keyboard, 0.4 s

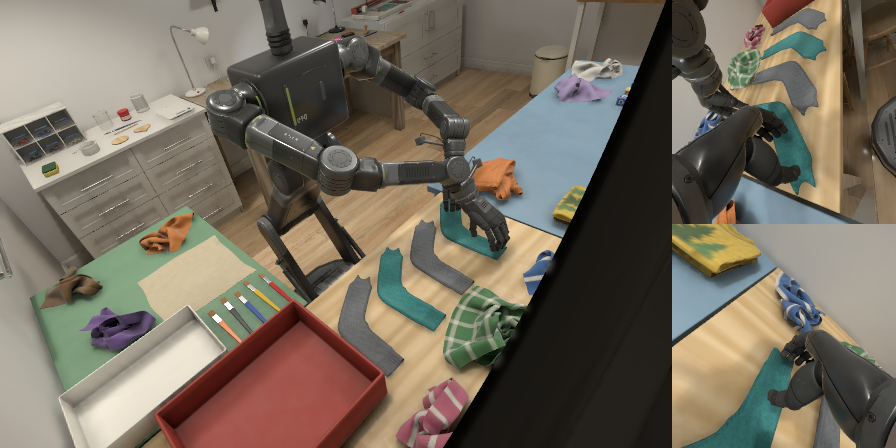R 288 783 790, 0 100 0, 72 0 -69, 56, tips 15 11 125, 21 82 125, 4 83 125, -12 83 122, -27 85 109. L 224 783 973, 0 100 0, 20 0 98, 56, tips 15 -12 124, 21 -82 125, 4 -83 125, -12 -83 122, -27 -85 109. Base. Camera 1619, -11 64 76, 99 17 0

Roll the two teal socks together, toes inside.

R> a1 f12 L> f12 s1
